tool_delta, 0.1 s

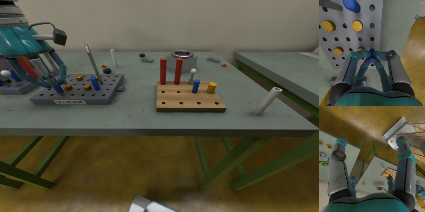R 491 -166 5, 1 100 -1, -95 1 31, 126, tips 0 -73 123, 72 0 123, 0 72 123, -72 0 123. L -295 146 266, 0 100 1, 70 0 -72, 11, tips 0 13 122, 12 0 123, 0 -11 123, -12 0 123. Base. Camera 1029, 0 66 75, 100 0 0

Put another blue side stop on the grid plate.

L500500506500500500489t500490494i483503490m500514492r515503492 B500500500
